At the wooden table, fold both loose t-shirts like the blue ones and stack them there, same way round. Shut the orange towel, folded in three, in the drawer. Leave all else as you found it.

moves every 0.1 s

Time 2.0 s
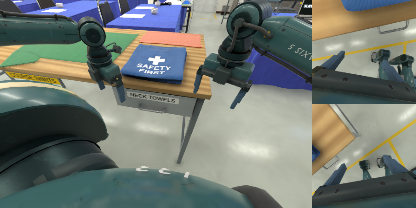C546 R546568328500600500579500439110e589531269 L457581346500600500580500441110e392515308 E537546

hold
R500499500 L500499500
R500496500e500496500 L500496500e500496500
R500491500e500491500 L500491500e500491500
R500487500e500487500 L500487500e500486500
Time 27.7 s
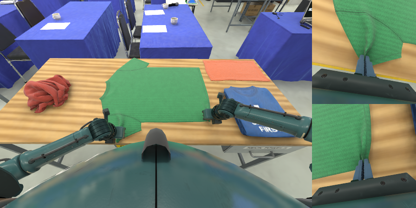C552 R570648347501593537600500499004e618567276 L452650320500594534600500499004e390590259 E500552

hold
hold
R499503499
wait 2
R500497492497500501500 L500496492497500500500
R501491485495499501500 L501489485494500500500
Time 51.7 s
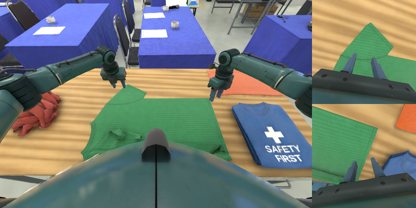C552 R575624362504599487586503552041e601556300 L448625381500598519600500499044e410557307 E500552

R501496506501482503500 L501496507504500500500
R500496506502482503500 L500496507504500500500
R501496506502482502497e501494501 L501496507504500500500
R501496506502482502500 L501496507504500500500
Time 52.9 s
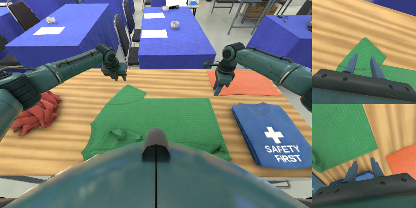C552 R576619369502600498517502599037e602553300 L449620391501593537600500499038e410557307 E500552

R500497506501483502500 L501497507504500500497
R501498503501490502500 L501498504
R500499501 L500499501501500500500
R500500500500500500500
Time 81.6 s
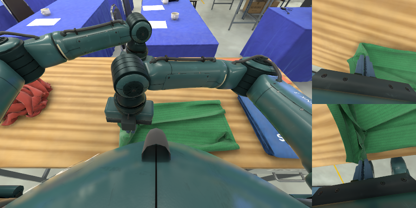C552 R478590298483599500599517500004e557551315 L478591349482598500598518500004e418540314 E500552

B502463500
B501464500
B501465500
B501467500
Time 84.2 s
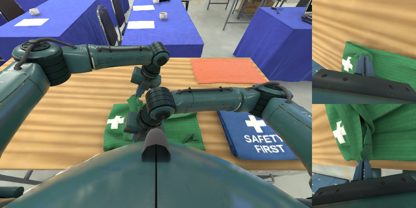C552 R479606299459591500591541500004e575566308 L479607349459591500591541500004e435543316 E500552

hold
hold
hold
hold
hold
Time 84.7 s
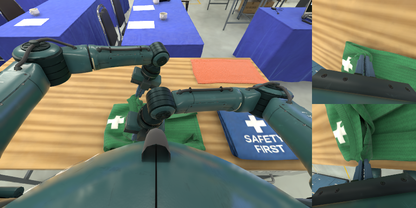C552 R479606299459591500591541500004e576566308 L479607349459591500591541500004e435543317 E500552

B500498500
B500492500
B500485500
B500479500
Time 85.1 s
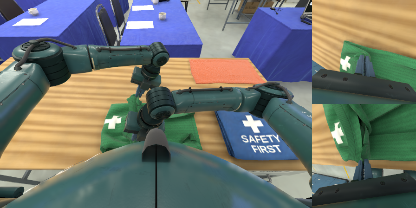C552 R479606299460591500591540500004e575566308 L479607349459591500591541500004e434543317 E500552

B500474500
B500470500
B500467500
B500466500
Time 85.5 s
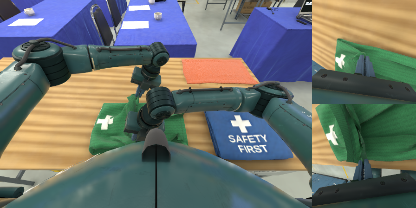C552 R479606299459591500591541500004e574566308 L479607349459591500591541500004e433543317 E500552

B500467500
B500469501
B500471501
B500475500
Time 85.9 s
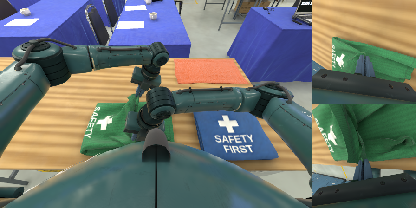C552 R479606299459591500591541500004e574566308 L479607349459591500591541500004e433543316 E500552

B500480500
B500486500
B500493500
hold
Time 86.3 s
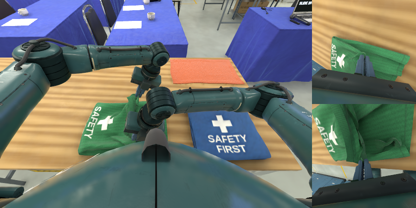C552 R479606299459591500591541500004e576566308 L479607349459591500591541500004e435543316 E500552

hold
hold
hold
hold
hold
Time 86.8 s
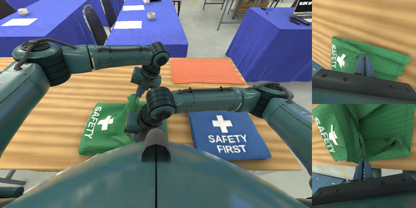C552 R479606299459591500591541500004e576566308 L479607349459591500591541500004e435543317 E500552

hold
R506506499500500505500 L506505501502501505500
R512511499500500510500 L512511502504502510500
R515513498500500511500 L515513502504503512500
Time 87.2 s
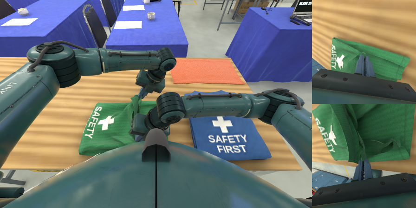C552 R482608299453588500588547500004e583569305 L482610350453588503588547499004e441544317 E500552

R514512498500500511500 L514513502504503511500
R512513498500500511500 L513513502504503510500
R513513498499500512500 L513513502505503511500
R513513498499500512500 L513513503506504511500
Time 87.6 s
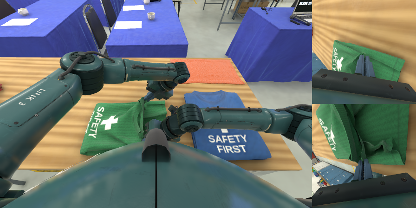C552 R488614298437578500578563500004e597573294 L488616351438577512578563499004e456548315 E500552

R512513498500500513500 L513513502506505511500
R512513498500500513500 L513513502506506511500
R512512498500500512500 L512512502506506510500
R508507499500500508500 L508508502504504506500
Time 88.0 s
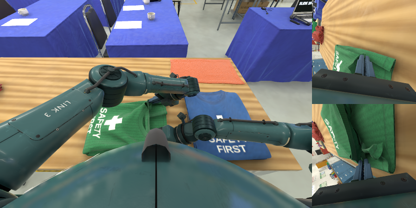C552 R494620298424565501565576500004e608574283 L494621351428565524567574499004e469554310 E500552

hold
hold
hold
hold
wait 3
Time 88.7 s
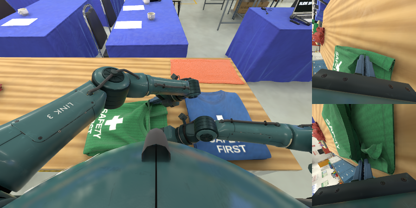C552 R494620298423564501564577500004e609574282 L494621352428565524567574499004e471555309 E500552

R501501499500500500510 L501500500500500500510
R502501499500500500507 L502501500500500500507
R503501499 L503501499
R503501500500500500505 L504501499500500500505
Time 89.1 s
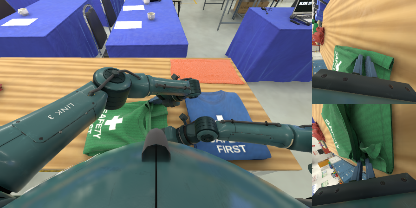C552 R494620298423564501564577500011e610574281 L495622351428565524567574499011e472555309 E500552

R503501500 L504501500
R503501500 L503501500
R502501500 L501501500
hold
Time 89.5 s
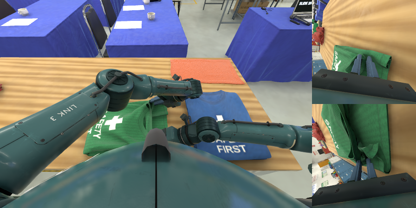C552 R496621298423564501564577500016e611574281 L496622351428565524567574499016e473555308 E500552

hold
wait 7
R513499500499500494503 L513499500502501494503
R526498500499500487505 L526498500503502487505
R529496500500500484500 L529496500501501484500
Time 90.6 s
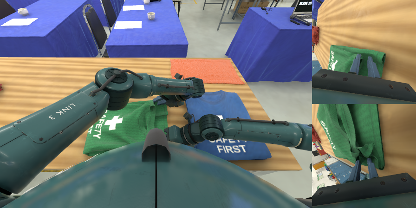C552 R501620298430571500571570499021e613570281 L501622351435571527574568500021e473554308 E500552

R526494500500500484503e504483508 L526494500498499484500e497489503
R520491501499499484500 L521492500497498484500
R516489501499499483506 L516490500496498483508
R509488500500500483500 L508488500495498483500
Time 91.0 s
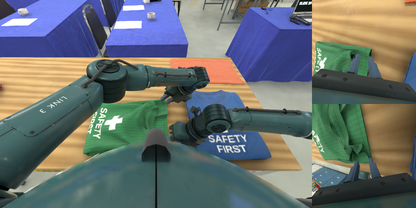C552 R510616298449586499586551499030e613564285 L511618351454586522588548500029e469550311 E500552

R502488500500500483507 L503487500494498484507
R499487501500500483500 L500486501493499485500
R499486502500500483506 L498485501493499485507
R497484502500499483500 L496484501493498485500
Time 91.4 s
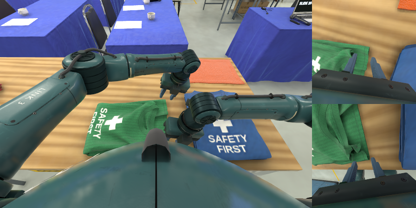C552 R511611298473596499596527499043e602561298 L511612352475596513597526498044e456547315 E500552

R495483501500499483507 L495483501493498484506
R493482501501500483500 L493482502493499484500e468495504
R492482501501500485500 L492482502493499486500
R494489500500500491500 L494488501496499492500
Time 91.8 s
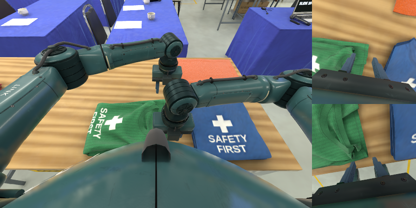C552 R508603298497600500600503500050e584555310 L508604352498600502600503499050e443545317 E500552

R498497500 L498496500498500497500
R500500500500500499500
hold
hold
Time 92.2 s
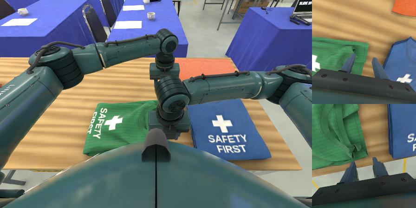C552 R507602298501600500600499499050e581554311 L508603352500600500600500499050e441546317 E500552

R500506500500500507496 L499507499503500507497
R500512499500500513493 L499513498505501513493
R499513499500500515500 L500514497505501515500
R497512499500500515496 L498513498505501515497
